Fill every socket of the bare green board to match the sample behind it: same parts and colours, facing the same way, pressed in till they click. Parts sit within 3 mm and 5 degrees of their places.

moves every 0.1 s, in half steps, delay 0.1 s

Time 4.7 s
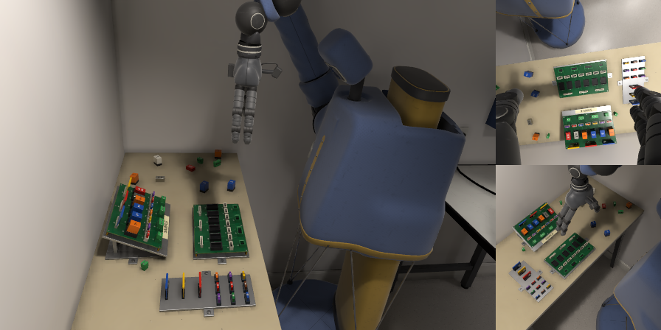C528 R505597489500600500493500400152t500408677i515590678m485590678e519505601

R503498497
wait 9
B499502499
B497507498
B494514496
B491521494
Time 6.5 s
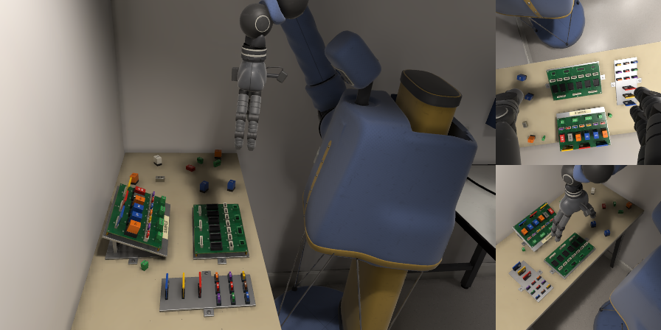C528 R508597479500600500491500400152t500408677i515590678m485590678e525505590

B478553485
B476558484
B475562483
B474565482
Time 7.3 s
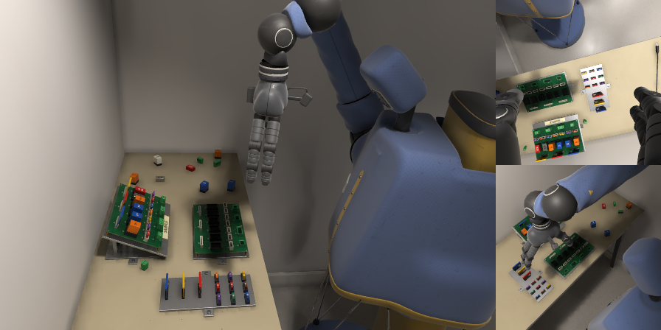C528 R518597438500600500481500402152t500408677i515590678m485590678e545505547

B472569481
B473568481
B473566481
B474562483
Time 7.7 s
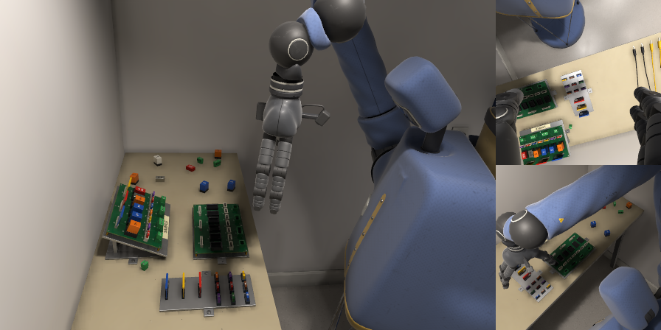C528 R522597413500600500476500403152t500408677i515590678m485590678e555505521

B476558484
B478554485
B480549486
B482544488
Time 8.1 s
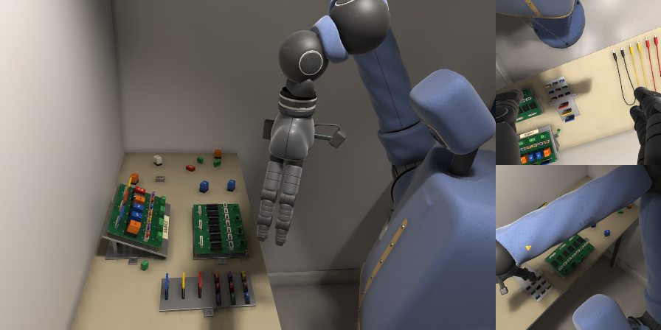C528 R524597392500600500471500404152t500408677i515590678m485590678e562505498

B485537490
B487530491
B490523493
B493516495
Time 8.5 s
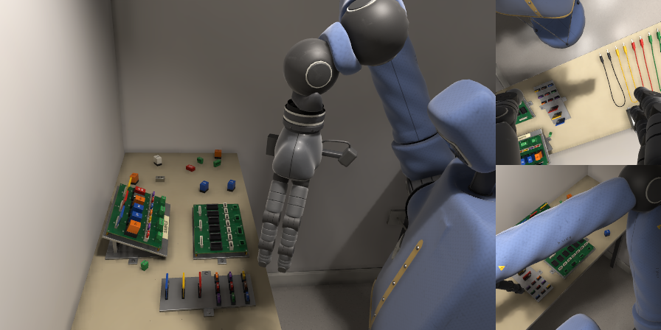C528 R525597378500600500468500405152t500408677i515590678m485590678e567505483

B496509498
hold
hold
hold
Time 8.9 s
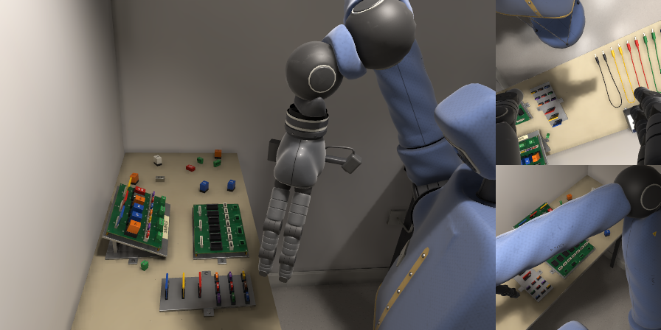C528 R525597374500600500467500406152t500408677i515590678m485590678e568505479

hold
hold
hold
hold
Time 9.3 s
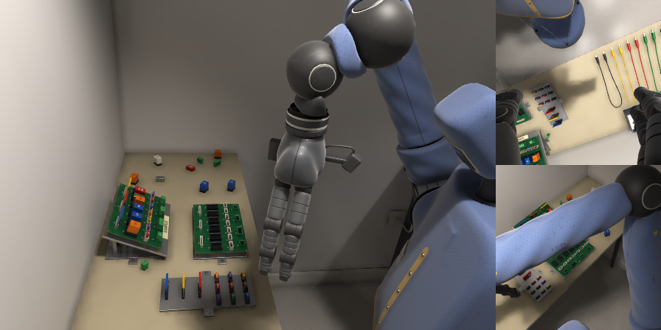C528 R525597374500600500467500406152t500408677i515590678m485590678e568505479

hold
R502494496
R502484496e498488501
R502474496e497476503
R502466499e497464503
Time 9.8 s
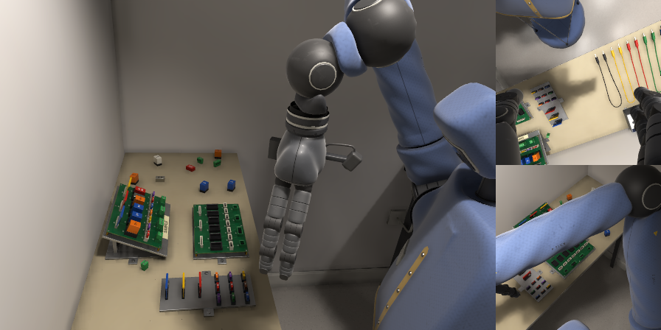C528 R525596374500600500467500406152t500408677i515590678m485590678e568504479

R502458499e498460501
R500448497e502456499
R502446496e503456497
R502450496e502456499
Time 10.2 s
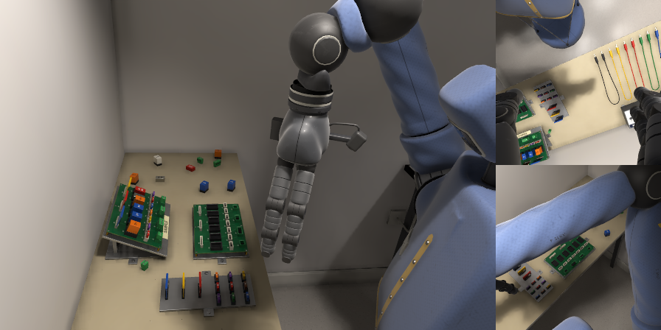C528 R525587375500600500467500406152t500408677i515590678m485590678e568495479

R503454497e498456501
R502456499e497456503
R500456497e497456500
R502454496e497456500
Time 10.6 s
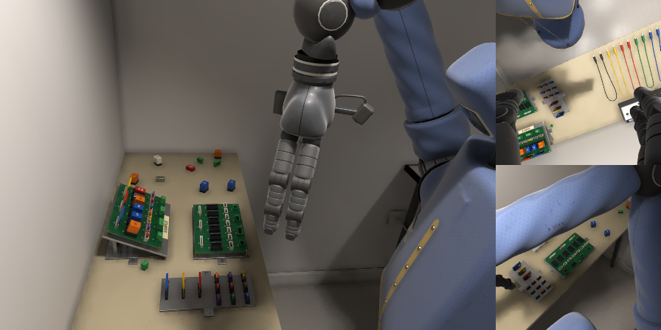C528 R525577375500600500467500406152t500408677i515590678m485590678e569486479

R502454496e497456500
R503452497e498456501
R502456496e498458501
R502456496e500458500
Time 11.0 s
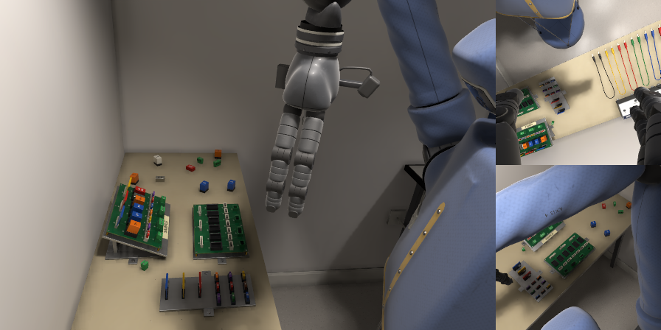C528 R525568375500600500467500406152t500408677i515590678m485590678e569477479

R502458496e497458500
R502454496e498456501
R502454499e497458503
R502454499e498458501
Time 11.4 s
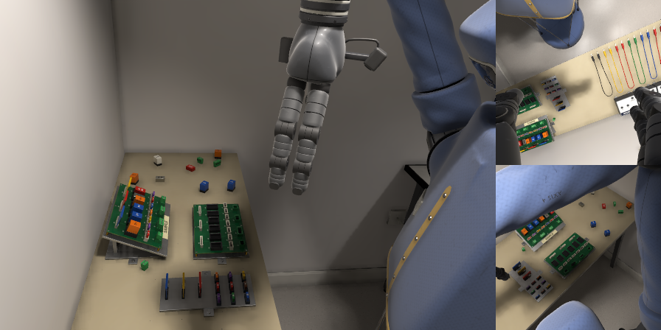C528 R525559374500600500467500406152t500408677i515590678m485590678e569468478

R502456496e498458501
R502458496e497458500
R502458496e497458500
R502456496e498458501
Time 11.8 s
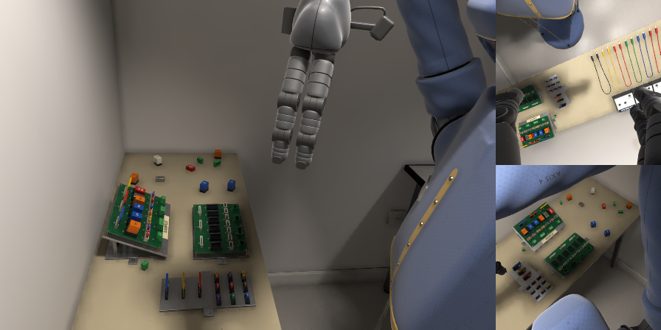C528 R525550375500600500467500406152t500408677i515590678m485590678e569458479

R502454496e498458501
R502454496e498458501
R503460497e496460501
R503466497e491462502
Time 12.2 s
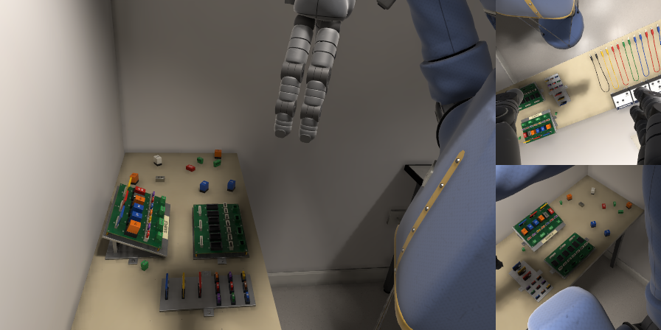C528 R525541375500600500467500406152t500408677i515590678m485590678e569450479

R500476497e490472503
hold
R502496496
hold
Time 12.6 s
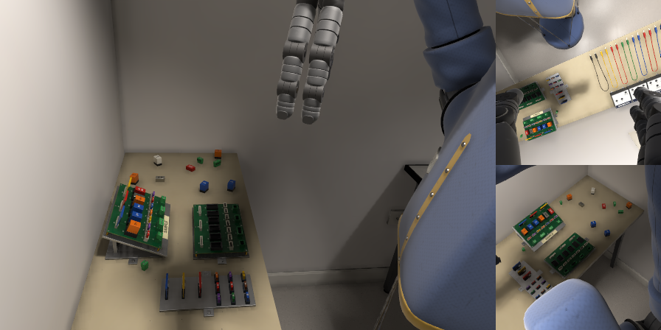C528 R525536375501600500467500406152t500408677i515590678m485590678e567444479

hold
hold
R500500500t500501500i500499500m500499500
R490512516500504500500t500509500i500491500m500491500
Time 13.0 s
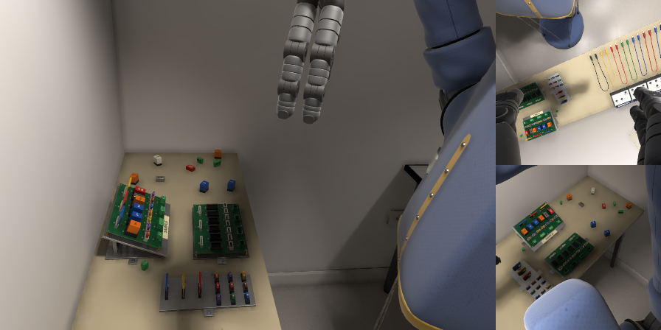C528 R525536375500600500467500406152t500408677i515590678m485590678e568444479

R480526538500508500500t500512500i500488500m500488500
R467544564500512500500t500511500i500489500m500489500
R457558583500516500500t500509499i500490499m500490499e475532567
R452564592500518500500t500507500i500489500m500489500e478534573
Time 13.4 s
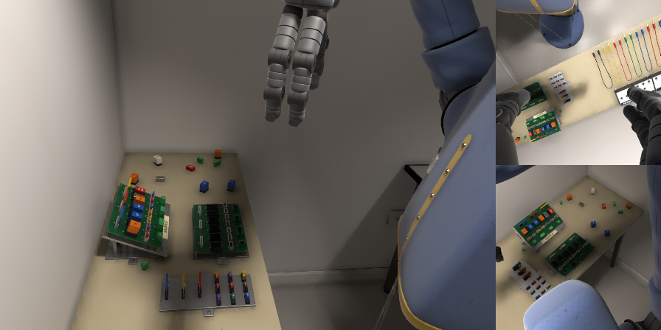C528 R521541382500600500462500407136t500420677i515579679m485579679e565447486

R453564594501518502500t500506500i500489500m500489500
R455564592501518502500t500506500i500488500m500488500
R453564591501518502500t500507500i500489500m500489500
R452564592501518502500t500507500i500489500m500489500e485542567
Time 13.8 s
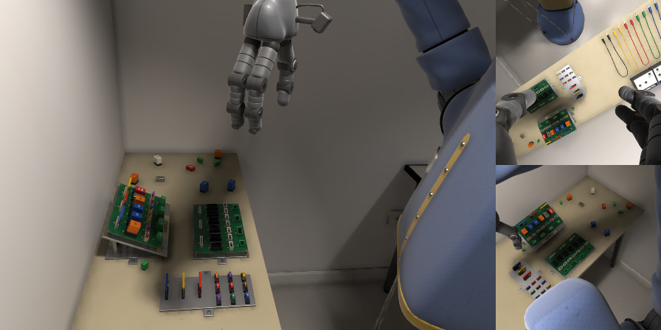C528 R511555402501600499451500413115t500428677i515566678m485566678e560455502

R450564593501518502500t500508500i500488500m500488500e490540563
R452564595501518502500t500508500i500488500m500488500e492542562
R452566595501518502500t500509500i500488500m500488500e489544561
R452564595501518502500t500509500i500488500m500488500e490546560
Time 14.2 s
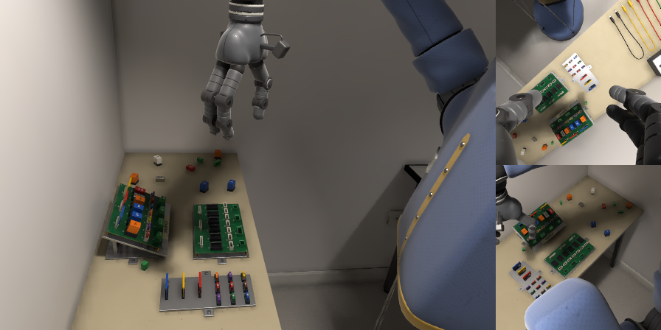C528 R501569422501600499440500420092t500437677i515552678m485552678e557464516

R450564593501518502500t500509500i500488500m500488500e491546557
R450564593503518503500t500509500i500488500m500488500e492546553
R450564593503518503500t500511500i500489500m500489500e494548552
R450564593501518502500t500511500i500494500m500494500e494550549
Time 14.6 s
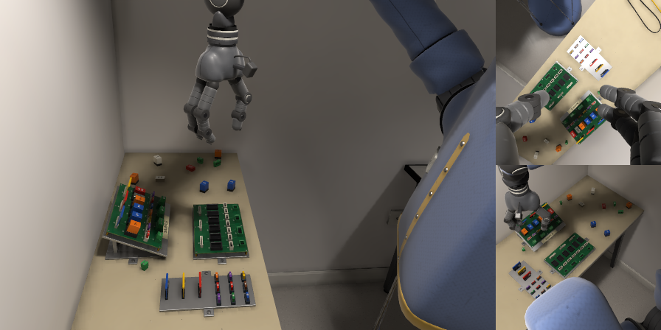C528 R490584443501600499430500429068t500448677i515538678m485538678e556473528

R450564593501518502500t500512500i500496500m500496500e493550548
R450564593501518502500t500512500e493548545
R450564593503518503500t500503499i500496499m500496499
R450564593503518503500t500511496i500490497m500490497
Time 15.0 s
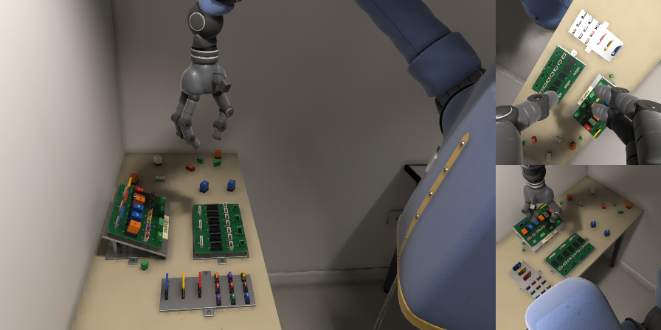C528 R480598463501600499421500438047t500461677i515531678m485531678e555483538

R452562595503518503500t500503499i500498499m500498499
R452564595501518502500t500512498i500494499m500494499e491550533
R449564595501518502500t500499502i500505502m500505502e490548529
R449564595503518503500t500499501e489548525
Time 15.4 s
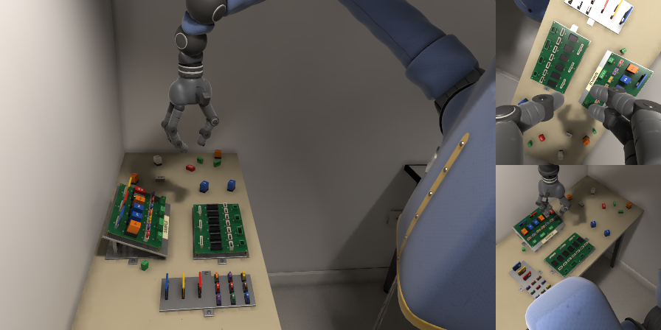C528 R470612483501600499414500449034t500469675i515526677m485526677e553494546

R449564595503518503500
R450562593501518502500i500503500m500503500
R449562595501518502500
R449562595503518503500e480552514
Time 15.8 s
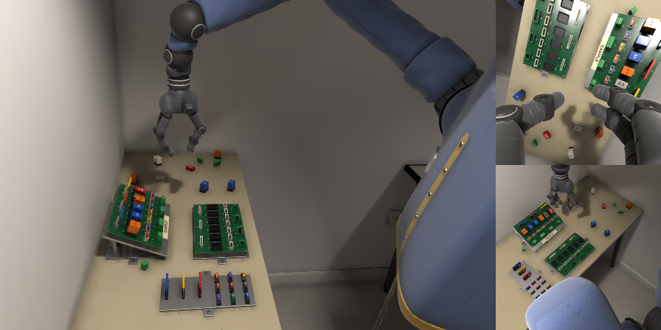C528 R460626504501600499408501461039t500468676i515530678m485530678e551504551

R449562595503518503500e479550509
R449562592503518503500e477554506
R449564592501518504500e473560505
R448562593501518504500e471570506
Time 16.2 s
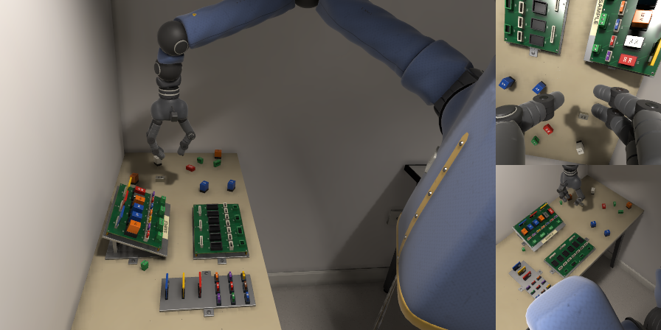C528 R449641524501600500404501473040t500468676i515531678m485531678e547515553

R448560593503518503500e471588509
R449562592501516502500e466588500
R452562587501516502500
R460552567503514503500e470574492
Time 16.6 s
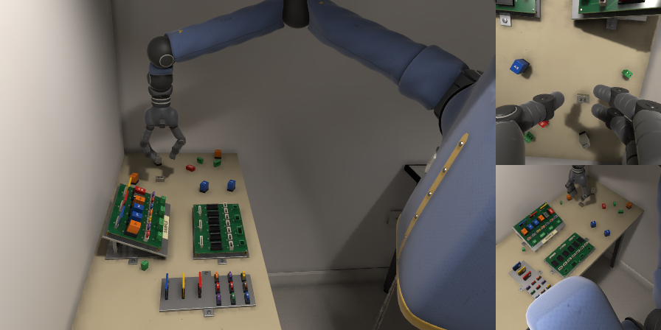C528 R439655544501600499401501485040t500468676i515531678m485531678e541530554

R473540543503510503500e479568497
R487520522
hold
hold
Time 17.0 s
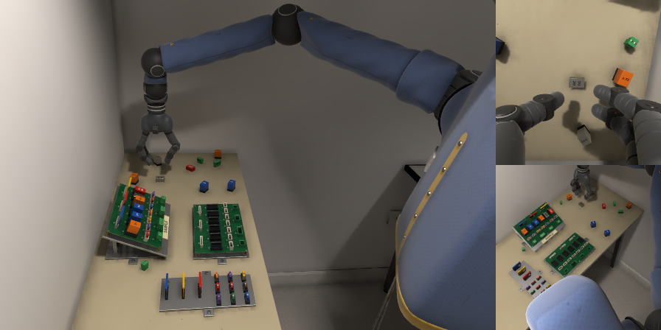C528 R433665555501600499400501493040t500468676i515531678m485531678e537541553

hold
hold
hold
R502496496
R502494493
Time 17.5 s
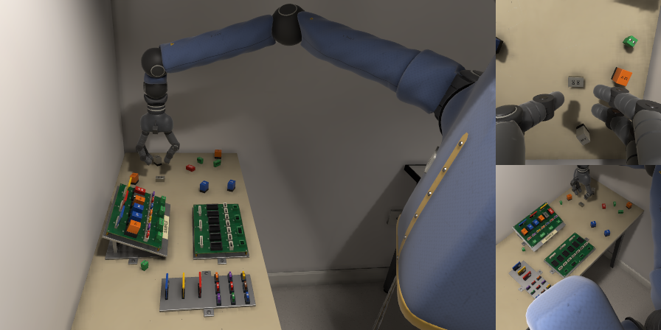C528 R433664555500600500400500493040t500468676i515531678m485531678e537541553

hold
hold
hold
R502518499
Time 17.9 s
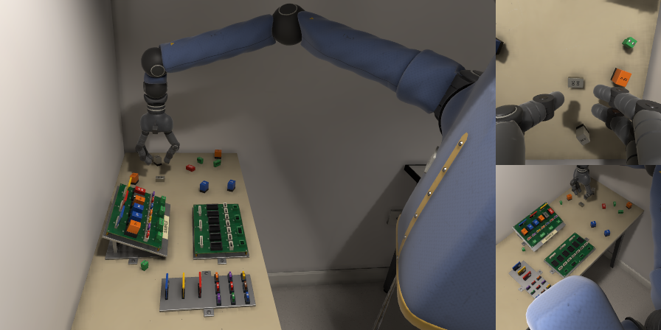C528 R433664555500600500400500493040t500468676i515531678m485531678e537541553

R502538499
R503550497
R500542497
R502526496
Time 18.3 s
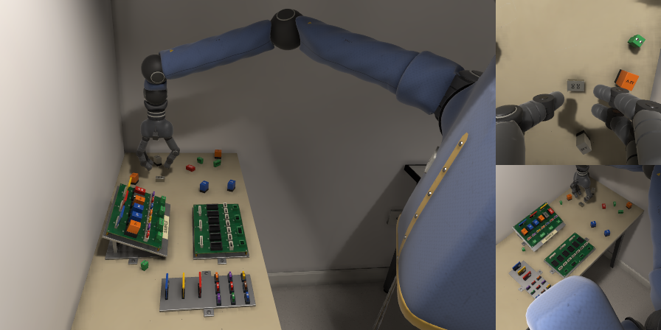C528 R433671555500600500400500493040t500468676i515531678m485531678e536545553

hold
hold
hold
hold
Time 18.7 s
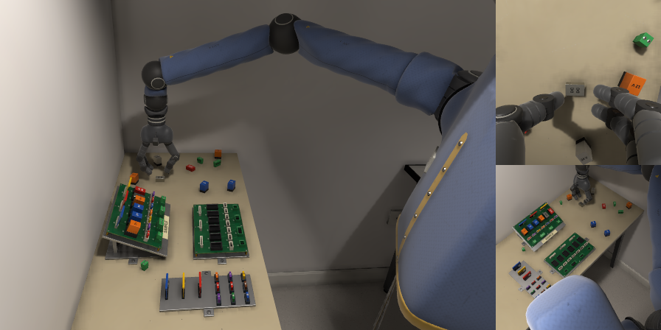C528 R433674555500600500400500493040t500468676i515531678m485531678e536547553

R502498499
hold
R504498499
R504496499
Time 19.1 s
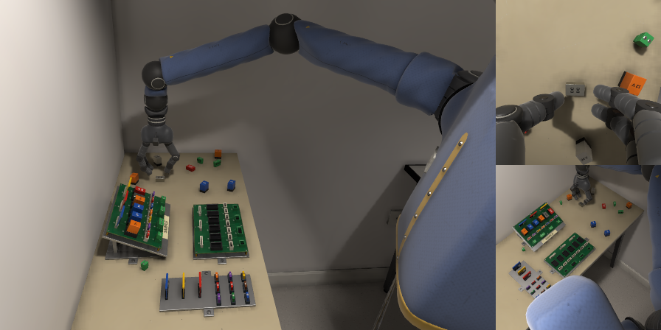C528 R433675555500600500400500493040t500468676i515531678m485531678e536548553

hold
hold
hold
R502500496
R503502495
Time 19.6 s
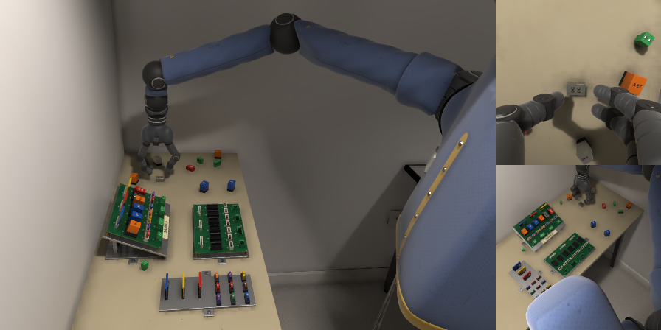C528 R433674555500600500400500493040t500468676i515531678m485531678e536548554

R505506493500498500500
R508506494
R508508494
R505506493
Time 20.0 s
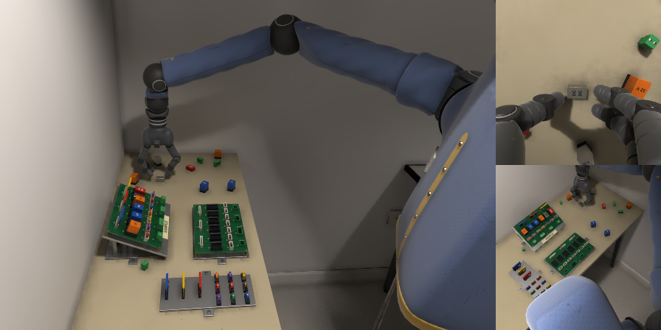C528 R434676554500600500400500492040t500468676i515531678m485531678e536548554

R503508495
R503508495
R503510497
R503508497
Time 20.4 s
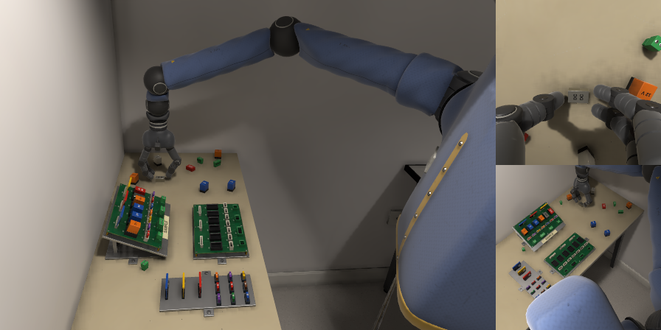C528 R434679554500600500400500492040t500468676i515531678m485531678e536550554

R503506497
R500504497
hold
R500500497
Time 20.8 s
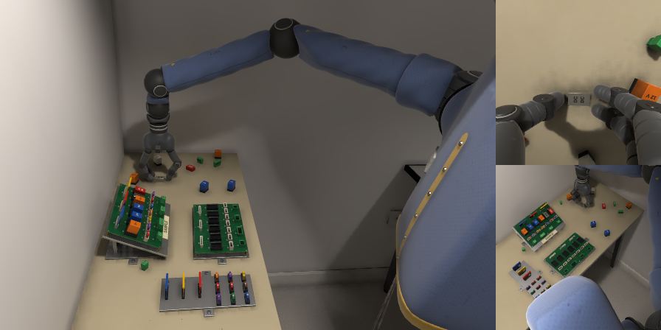C528 R434681554500600500400500492040t500468676i515531678m485531678e536551554

hold
R503500497
R503500497
R502500499
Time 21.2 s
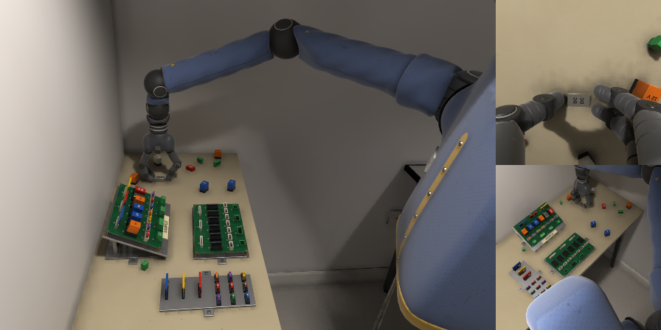C528 R435681554500600500400500492040t500468676i515531678m485531678e536552554

R500500497
R500500497
R503496497
hold
hold
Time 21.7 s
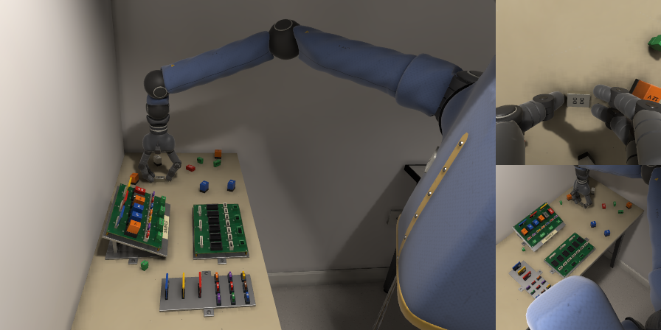C528 R434682554500600500400500492040t500468676i515530678m485530678e536552554

R500496497
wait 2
Rt500502500i500497500m500497500
R502494499t500504500i500496500m500495500
Ri500496500
Rt500504500i500496500m500495500
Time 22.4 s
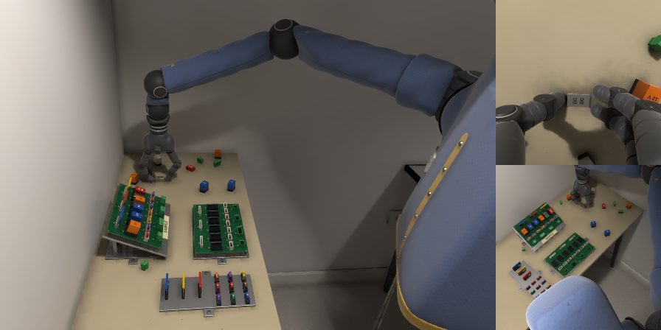C528 R434681554500600500400500492036t500470676i515529678m485528678e536552554

R503496497t500504500i500496500m500496500
Ri500496500m500496500
Rt500499500i500496500m500495500
Rt500501500i500499500m500499500
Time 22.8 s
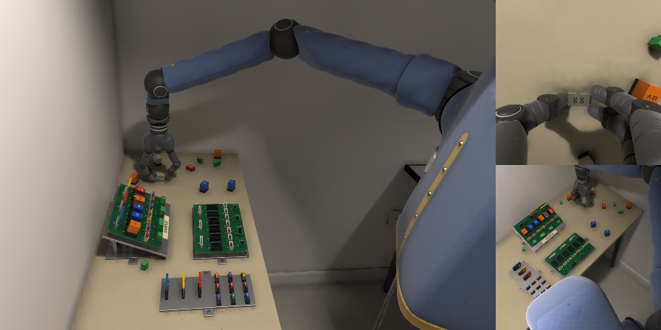C528 R435681554500600500400500492028t500473676i515524678m485524678e536552554

Rt500504499i500498499m500498499
Rt500509497i500497498m500497498
Ri500496498m500496498
Rt500507498i500495499m500494499
Ri500494499m500494499
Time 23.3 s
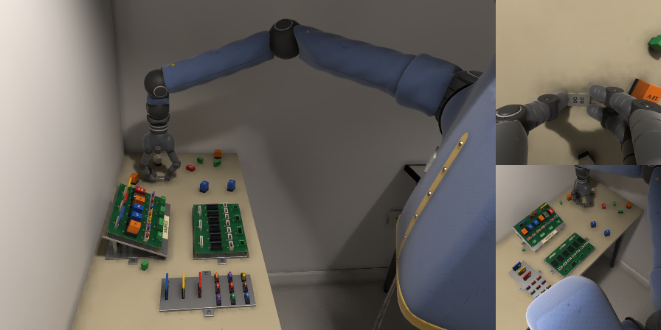C528 R435681554500600500400500492026t500475676i515524677m485523678e536552554

hold
hold
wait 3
R502494499
hold
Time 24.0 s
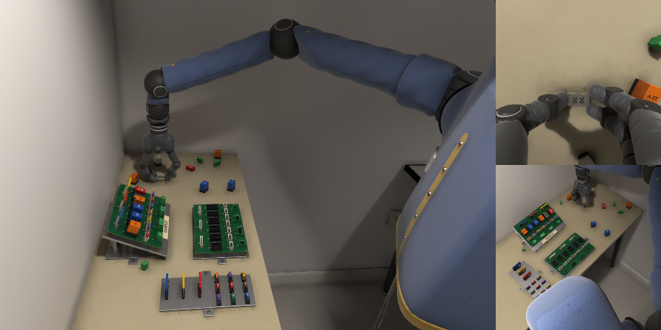C528 R435681554500600500400500492026t500474676i515524678m485523678e536552554

hold
R502496496
hold
R502490496
R502478499
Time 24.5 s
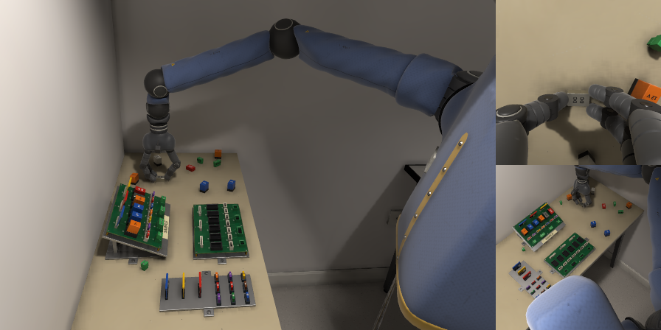C528 R435681554500600500400500492026t500474676i515524678m485523678e536552554

R509470490500486500500
R524470475500462500500
R536476462500440500500
R541482455500430500500e518486516
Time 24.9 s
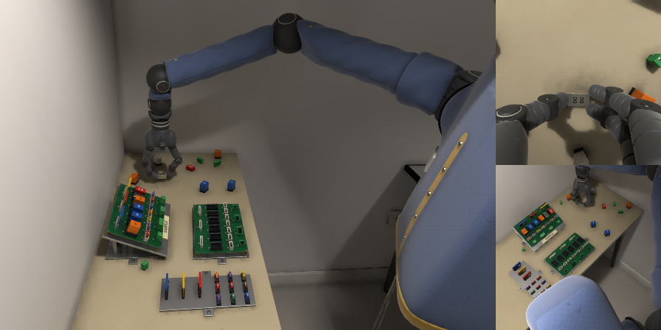C528 R437676551500600500403500474026t500474676i515524678m485523678e538547556

R544486453502424499500e517488514
R544490453502424499500e517480512
R541488453500424500500e515488511
R544490453499424498500e518498516
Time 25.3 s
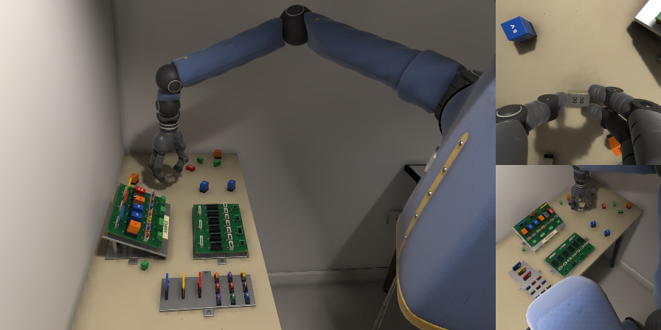C528 R446674541499600501431500428026t500474676i515523678m485523678e543542560

R545490454499424498500
R545488454502424499500
R543488454502424499500e512490508
R543490451499424498500e512504511
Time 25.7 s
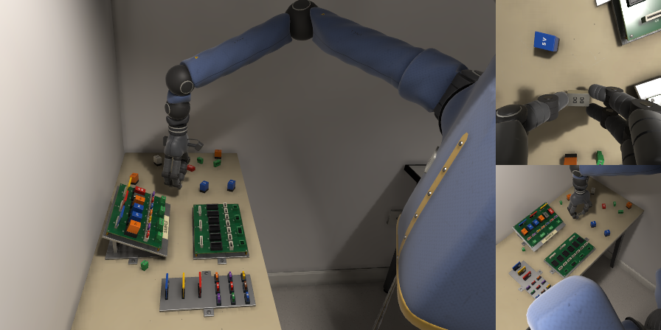C528 R455672532499600501479501402026t500474676i515523678m485523678e548538563

R544490453499424498500e513496510
R543490454502424499500
R543488454502424499500
R543488451500422500500
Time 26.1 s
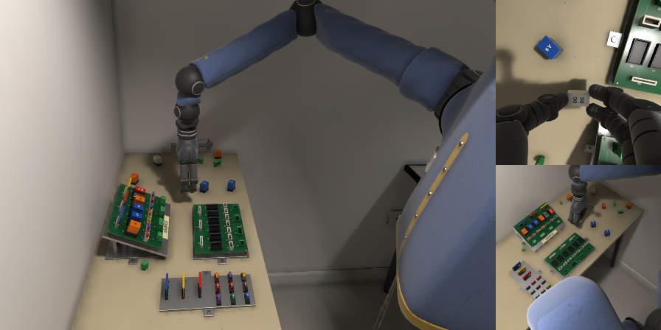C528 R464671523500600501534501406026t500474676i515523678m485523678e551535565

R544488453499424498500e509492505
R545490454500424497500e508508509
R544492453502424499500e505504506
R543490451500424500500e503486497
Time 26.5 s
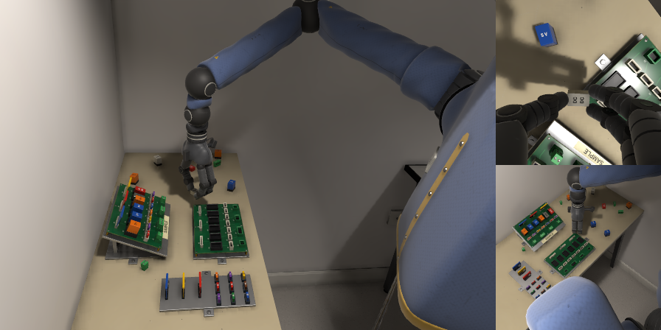C528 R473669514500600500578500438026t500474676i515523678m485523678e553532565

R543490451500424500500e502474493
R544490453499424498500
R542494457500430497500
R538502461502440499500e498516504
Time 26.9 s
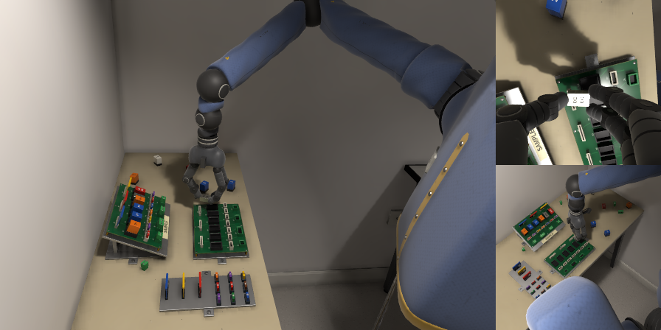C528 R481667504500600500599500488026t500474676i515524678m485523678e554528564

R525504471500458500500e503532513
R513502484e505526512
R503498495
hold
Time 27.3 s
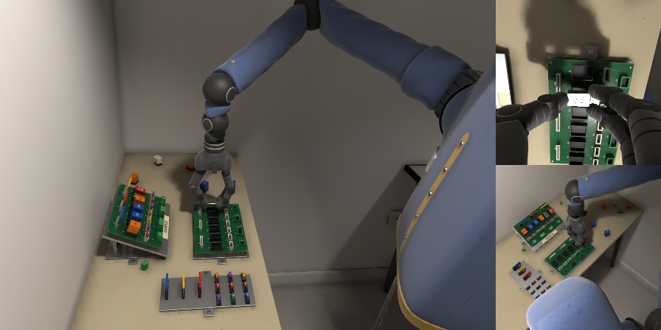C528 R486668500500600500599500513026t500474676i515523678m485523678e554531565

hold
R506510495
R509522492500504500500
R509530492
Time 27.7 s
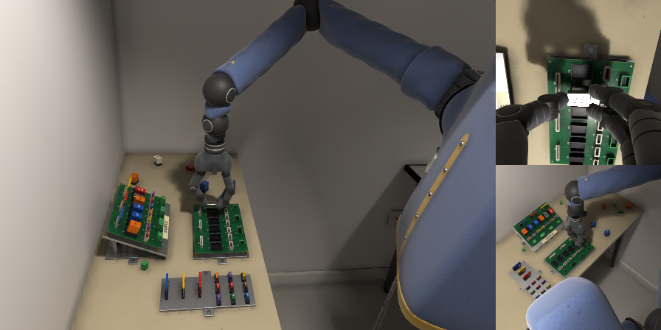C528 R486670499500600500599500512026t500474676i515523678m485523678e553531565

R506526495
R505516496
hold
hold
